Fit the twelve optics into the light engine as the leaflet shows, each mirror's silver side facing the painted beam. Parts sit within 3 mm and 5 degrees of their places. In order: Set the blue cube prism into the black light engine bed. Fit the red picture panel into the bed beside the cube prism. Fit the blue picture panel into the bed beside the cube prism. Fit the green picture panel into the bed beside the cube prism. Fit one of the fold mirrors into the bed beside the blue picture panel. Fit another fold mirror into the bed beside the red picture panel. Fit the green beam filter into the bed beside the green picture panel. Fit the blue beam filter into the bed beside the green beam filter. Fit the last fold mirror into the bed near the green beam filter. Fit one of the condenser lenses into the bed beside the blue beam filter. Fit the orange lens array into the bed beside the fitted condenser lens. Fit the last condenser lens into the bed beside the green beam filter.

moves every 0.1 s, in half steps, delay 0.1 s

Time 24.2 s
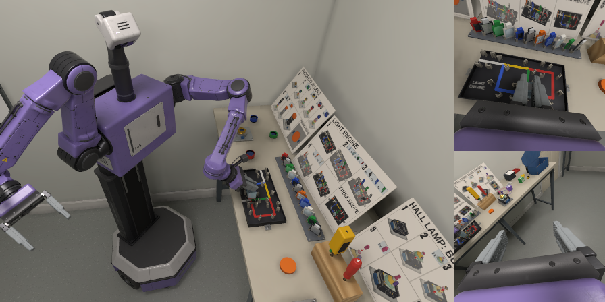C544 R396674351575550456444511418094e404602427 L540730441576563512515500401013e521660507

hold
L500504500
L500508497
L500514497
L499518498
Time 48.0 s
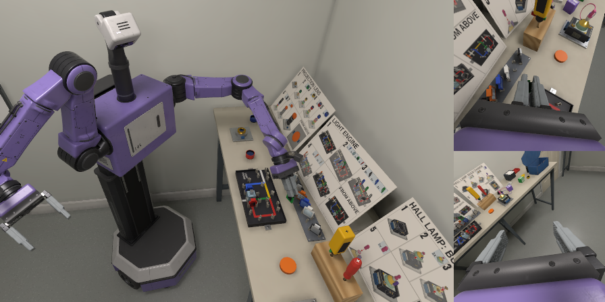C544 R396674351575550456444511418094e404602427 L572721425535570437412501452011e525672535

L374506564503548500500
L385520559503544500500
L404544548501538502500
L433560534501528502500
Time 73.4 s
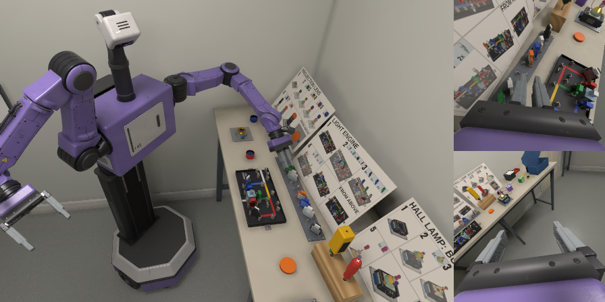C544 R396674351575550456444511418094e404602427 L579726468541566437416500446016e511675571

L552518569495454496500
L544532557495462496500
L528544539498474497500
L515540521499486498500
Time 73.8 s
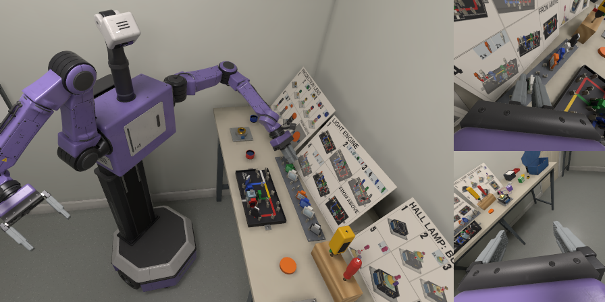C544 R396674351575550456444511418094e404602427 L587729478556563446431500428016e509676575

L506528508
hold
hold
hold
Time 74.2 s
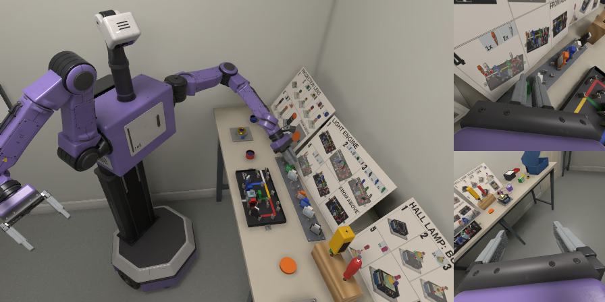C544 R396674351575550456444511418094e404602427 L588734480559563448434500425016e509677574

hold
L499504498
L499510498e498508501
L499516498e502512496
L500520500
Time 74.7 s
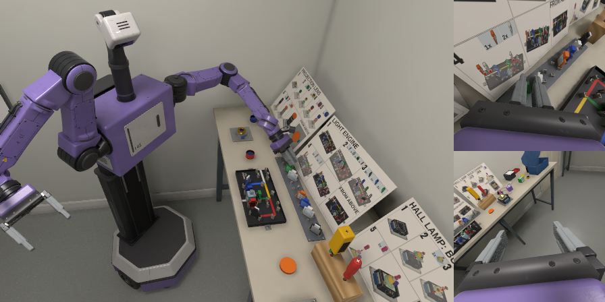C544 R396674351575550456444511418094e404602427 L588735480559563448434500425016e509677574

L500522500
L500522500
L500516500
L500510500
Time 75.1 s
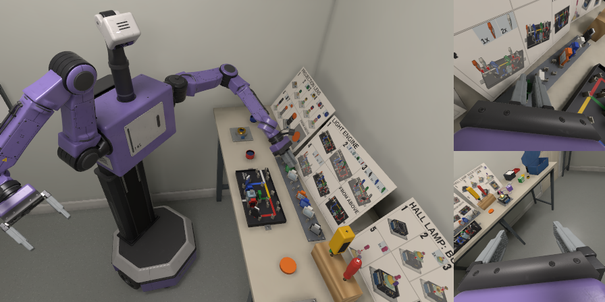C544 R396674351575550456444511418094e404602427 L588738480558563448434500425016e509679574

hold
hold
L500502500
L500502500500500500484
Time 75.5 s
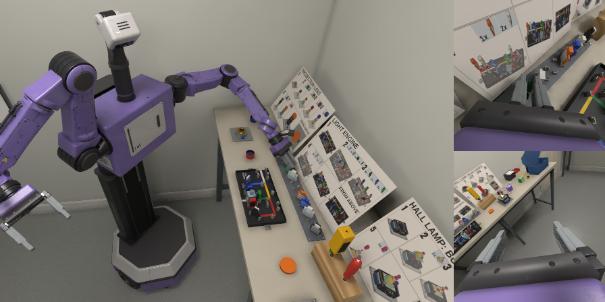C544 R396674351575550456444511418094e404602427 L588739480559563448434500425016e509679573

hold
L500500500
hold
L500496500
L499480498
L499458498
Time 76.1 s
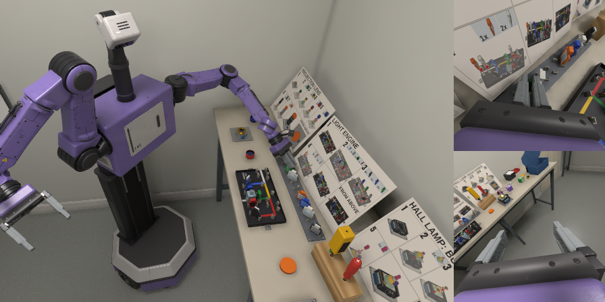C544 R396674351575550456444511418094e404602427 L588739480559563448434500425011e509679573

L498428497500502500500
L493408493500506500500
L484410482500520500500
L477428468500534500500
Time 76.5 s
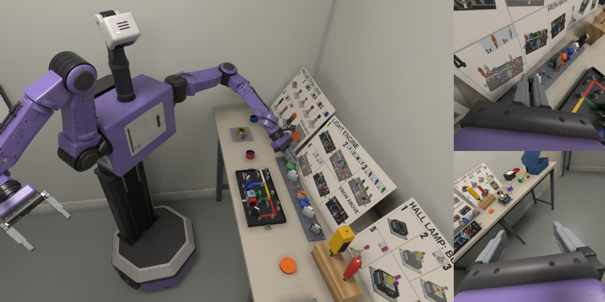C544 R396674351575550456444511418094e404602427 L588730479558563448433500426011e508677575

L470452458500544500500
L467472455500546500500
L466484453499548498500
L466492453499548498500
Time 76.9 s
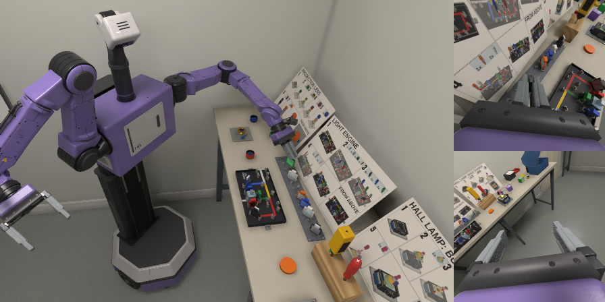C544 R396674351575550456444511418094e404602427 L584720474546563438420501441011e508674575

L465496451499548498500
L466498453500548500500
L464498454500550500500
L464498454500550500500
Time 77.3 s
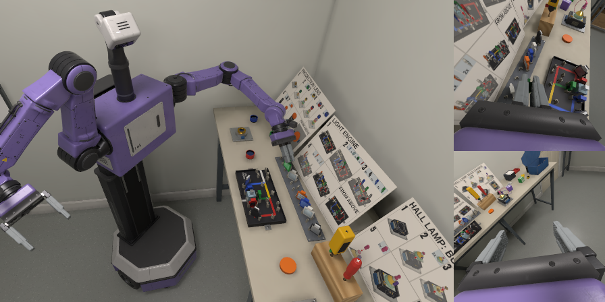C544 R396674351575550456444511418094e404602427 L578719466529563428407501464011e511675572

L464498454500550500500
L466498456500548500500
L466498456500548500500
L464498457499548498500
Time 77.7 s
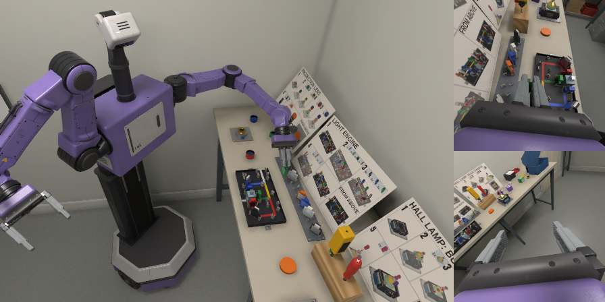C544 R396674351575550456444511418094e404602427 L572719459508563423400501491011e515676566

L464498457499548498500
L464498457499548498500
L464498457500548500500
L464500457500548500500
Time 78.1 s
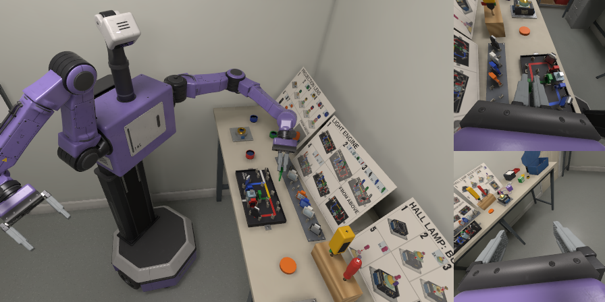C544 R396674351575550456444511418094e404602427 L566719452487563423402501517011e519677558

L467506457500548500500
L467514457500548500500
L469530461500544500500
L473546466500538500500
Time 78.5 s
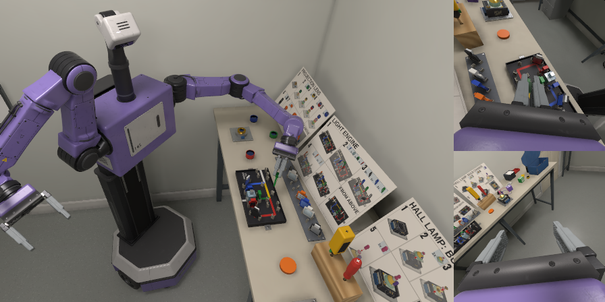C544 R396674351575550456444511418094e404602427 L561720445467563430410501543011e523678546

L481556477500526500500
L489554488
L495538496502506499500
L498520501
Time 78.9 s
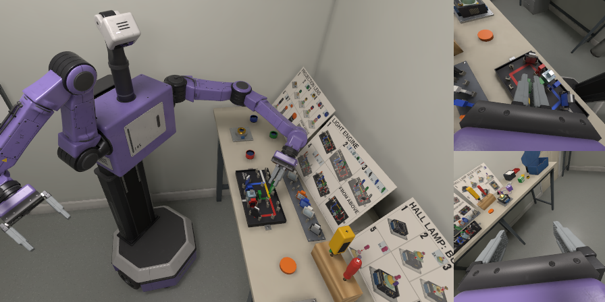C544 R396674351575550456444511418094e404602427 L557728441455563437419501558011e524680536

hold
hold
hold
L499506498498500501500
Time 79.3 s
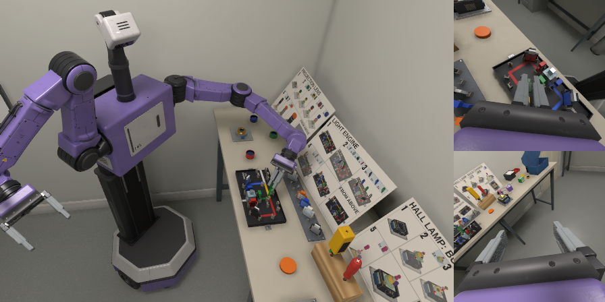C544 R396674351575550456444511418094e404602427 L557730441455564438419501559011e524681535

L499510498
L499518498
L500522500500500503500
L500528500
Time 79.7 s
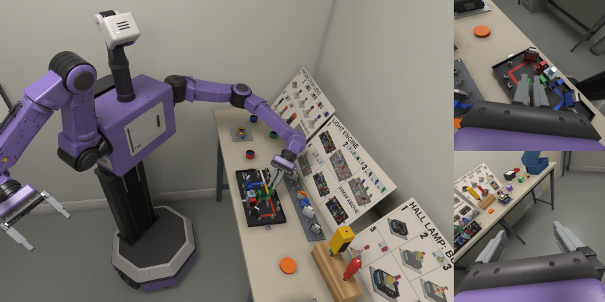C544 R396674351575550456444511418094e404602427 L557732441455563437419501559011e524682535

L500530500
L500528500
L500524500
hold
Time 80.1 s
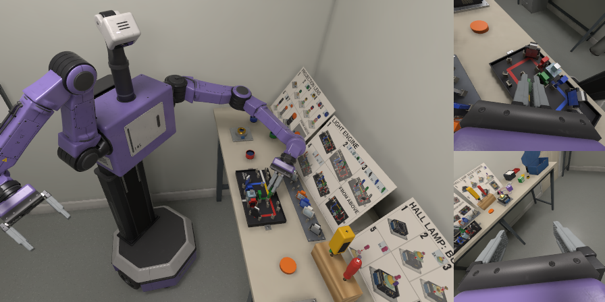C544 R396674351575550456444511418094e404602427 L557737441454563437419500559011e524684534

L500510500
hold
hold
hold
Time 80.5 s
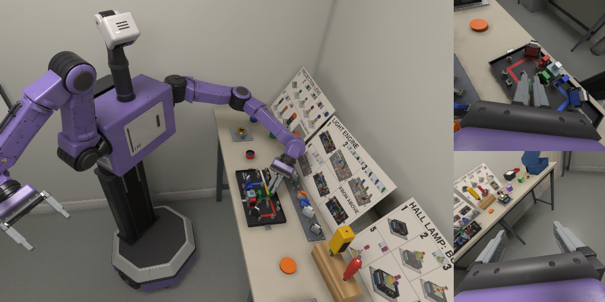C544 R396674351575550456444511418094e404602427 L557738441454563437419500559011e524685533

L500506500500500500500
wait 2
L500506500500500500510
L500506500500500500506
hold
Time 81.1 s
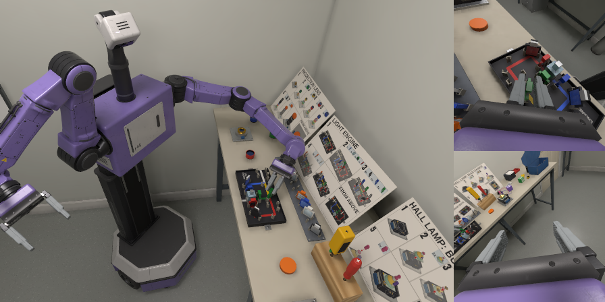C544 R396674351575550456444511418094e404602427 L557739441454563437419500559021e524685533

hold
L498486501
L498466501
L504446499500494500500
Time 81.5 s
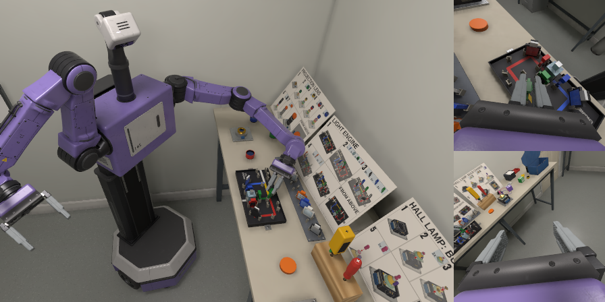C544 R396674351575550456444511418094e404602427 L557738441454563437419500559017e524685533

L515434497500484500500
L525438494500472500500
L536452491498462501500
L542470490498454501500
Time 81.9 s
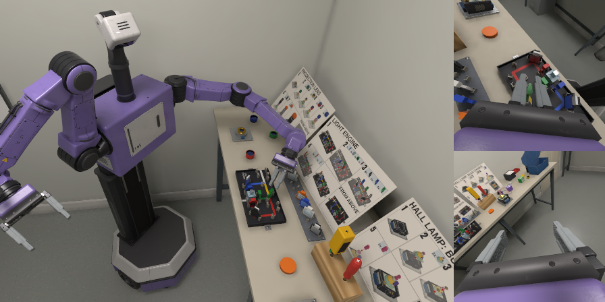C544 R396674351575550456444511418094e404602427 L559728440461563433414501551017e524681537

L545486490498452501500
L545494490500450500500
L545498490500450500500
L543498488500450500500e493504525
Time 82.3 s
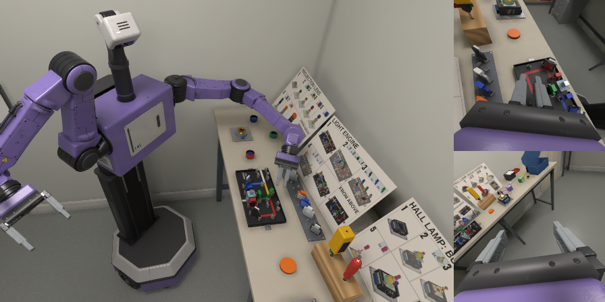C544 R396674351575550456444511418094e404602427 L566726438480563425404500526017e523680543

L545500490499452498500
L546500489499452498500
L546500489499452498500
L546498489498450501500
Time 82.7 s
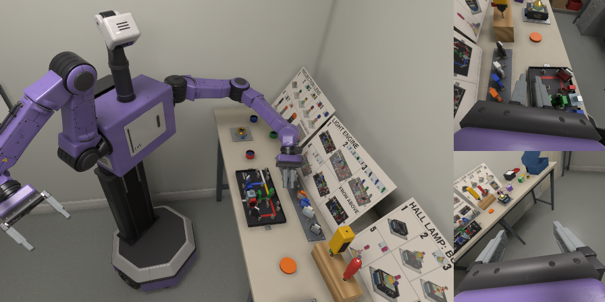C544 R396674351575550456444511418094e404602428 L574726436501562422400501499017e523681546

L545498490498450501500
L545498490500450500500
L543500488500450500500
L543500488499450498500
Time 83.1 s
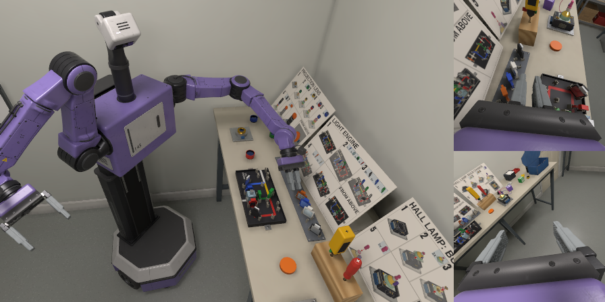C544 R396674351575550456444511418094e404602428 L581726434522562425404501472017e523678546

L543500488497450500500
L543502488497452500500
L545504490498450501500
L545510490500452500500
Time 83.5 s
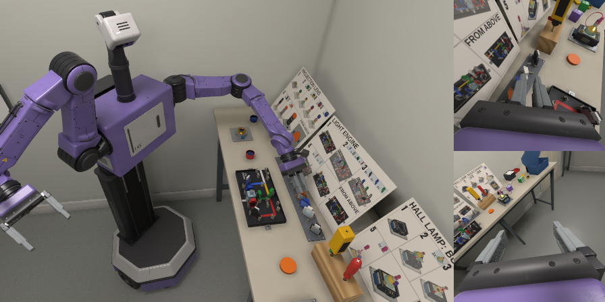C544 R396674351575550456444511418094e404602428 L588726432542562433415501448017e524673541

L545518490500452500500
L539528492499460498500
L525538494499472498500
L513538498499484498500
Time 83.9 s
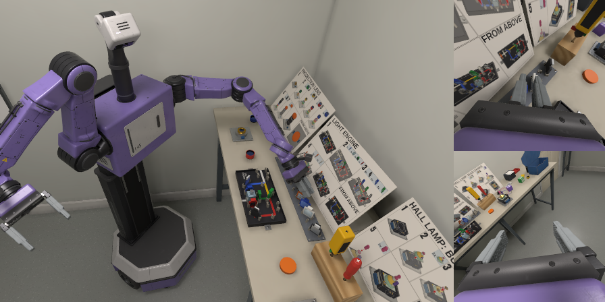C544 R396674351575550456444511418094e404602428 L595729431557561445430500428017e525673533

L507524500
L503512500500496500500
hold
hold
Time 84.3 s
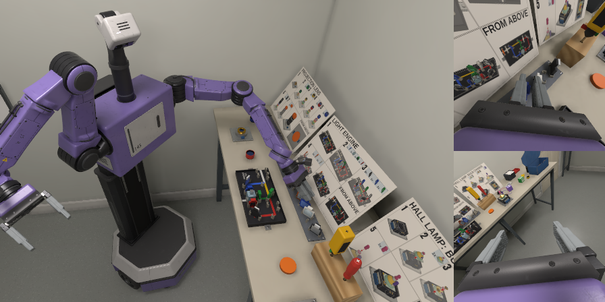C544 R396674351575550456444511418094e404602428 L596733430559561448434500425017e525676531

hold
L500504500
L501510502
L500518500
L500522500
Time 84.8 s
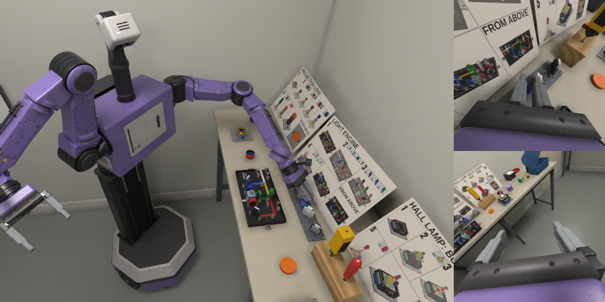C544 R396674351575550456444511418094e404602428 L596734430560561448434500425017e525676530

L500524500
L500522500
L500516500
L500510500
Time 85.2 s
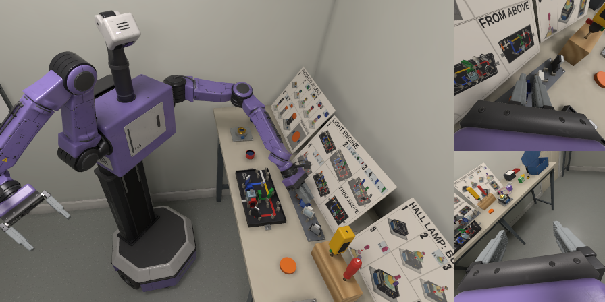C544 R396674351575550456444511418094e404602428 L596737430560561448434500425017e525678530

hold
hold
L500502500
L500502500500500500483
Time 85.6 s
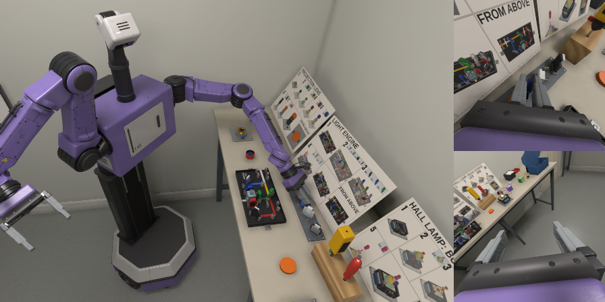C544 R396674351575550456444511418094e404602428 L596739430560561448434500425017e525679529

hold
hold
hold
L498490501
L498472501
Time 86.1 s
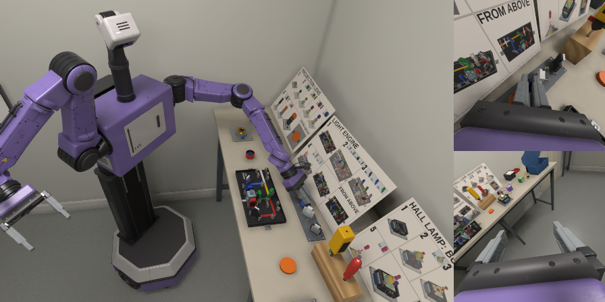C544 R396674351575550456444511418094e404602428 L596739430560561448434500425011e525679529

L498442501
L495412504500504500500
L486402508500514500500
L473416517500526500500
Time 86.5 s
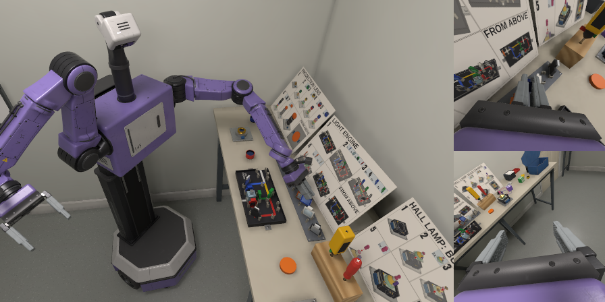C544 R396674351575550456444511418094e404602428 L596729431559561447433500425011e525675531

L462442525500538500500
L455464530500546500500
L455480533500548500500
L452490532500548500500
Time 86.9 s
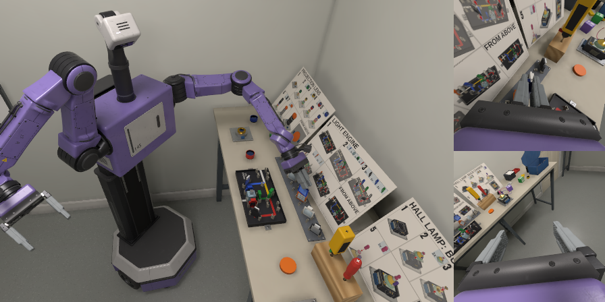C544 R396674351575550456444511418094e404602428 L590720435547561437420501440011e524669540

L452496532500548500500
L451498531500550500500
L452498532498550501500
L452500532498550501500
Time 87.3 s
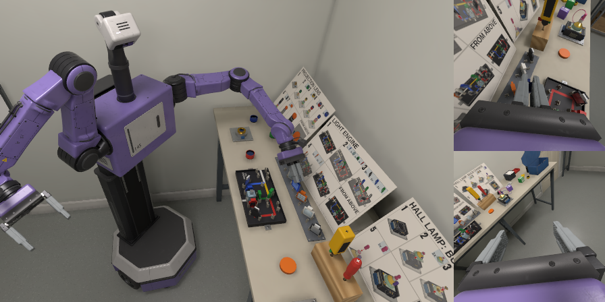C544 R396674351575550456444511418094e404602428 L582719440529562427407501463011e522670550

L450500534498550501500
L450500534499550498500
L450498534499550498500
L451498535500550500500
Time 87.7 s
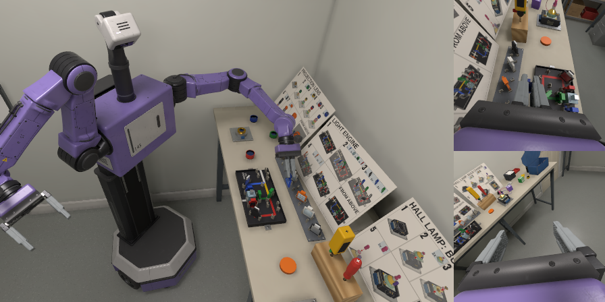C544 R396674351575550456444511418094e404602428 L574719446509562422401501490011e520674555

L451500535500550500500
L453500537500550500500
L451502535500548500500
L451500535500548503500
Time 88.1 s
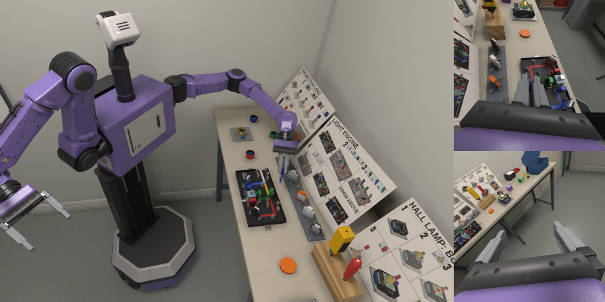C544 R396674351575550456444511418094e404602428 L567719452487562422402502517011e519676558

L450504536501548502500
L451508538500548500500
L454522536500548500500
L457542533500544500500
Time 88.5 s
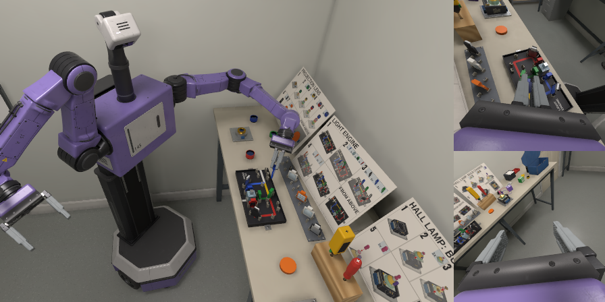C544 R396674351575550456444511418094e404602428 L559720458467562429410502543011e519676558

L467554526501534502500
L480558517501522502500
L491548509
hold
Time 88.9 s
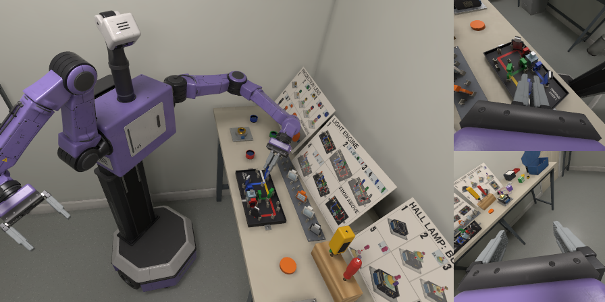C544 R396674351575550456444511418094e404602428 L554728462454562436419501559011e520678555

L498514501
hold
hold
hold
L500504500
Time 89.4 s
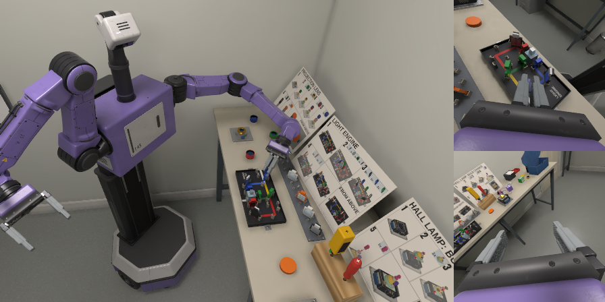C544 R396674351575550456444511418094e404602428 L554731462454562437420501559011e520679554

L499510498
L499516498
L500522500
L500528500500498500500
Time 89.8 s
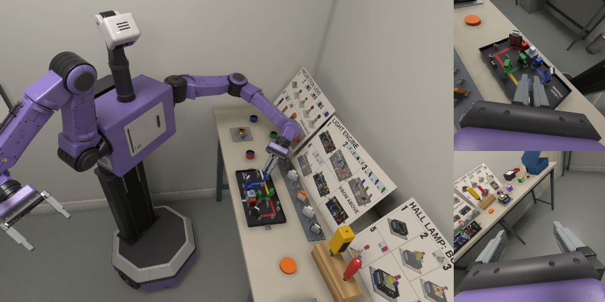C544 R396674351575550456444511418094e404602428 L554732462454562437420500559011e520679554

L500530500
L500530500
L500522500
L500514500
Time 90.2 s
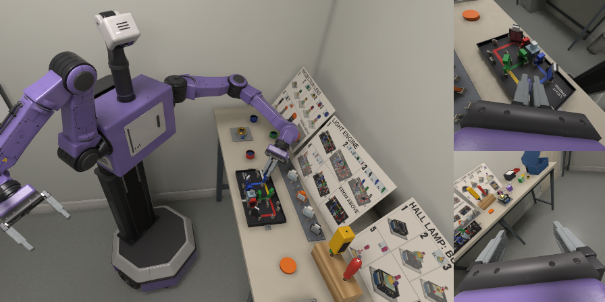C544 R396674351575550456444511418094e404602428 L554737462454562436419500559011e520681554

L500508500
hold
hold
hold
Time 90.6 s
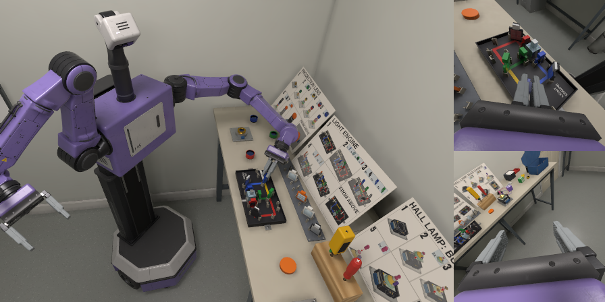C544 R396674351575550456444511418094e404602428 L553738462454562436419501559011e520682553

L500504500500500500510
L500504500500500500506
L500504500
hold
L500496500
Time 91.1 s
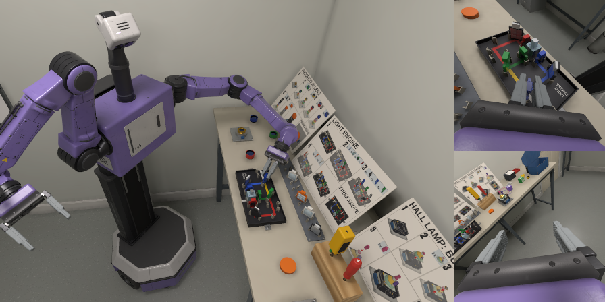C544 R396674351575550456444511418094e404602428 L554739462454562436419501559017e520682553

L498478501
L502456499
L511436485500490500500
L522428469498480501500
